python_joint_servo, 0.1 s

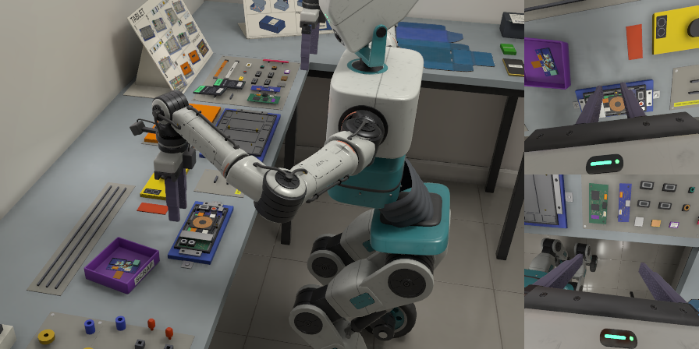R joints 158 79 -120 122 -59 115 -134, 285 -360 964, 0 0 -100, 0 -100 0, 128. L joints 100 72 -81 98 96 -108 30, 424 420 881, 0 0 -100, 6 -100 0, 40. Torso joints 196. Base. Camera -58 1503 1726, 21 -82 -54, -96 -26 2
right.servo_j([2.753, 1.379, -2.088, 2.126, -1.031, 2.003, -2.331])
right.gripper.move(0.128)
left.servo_j([1.747, 1.257, -1.411, 1.704, 1.671, -1.891, 0.532])
left.gripper.move(0.040)
torso.move(0.196)
base.move(0.000, 0.000, 0.000)

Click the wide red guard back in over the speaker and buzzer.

right.servo_j([2.754, 1.379, -2.088, 2.124, -1.030, 2.004, -2.332])
left.servo_j([1.753, 1.105, -1.443, 1.579, 1.655, -1.861, 0.555])
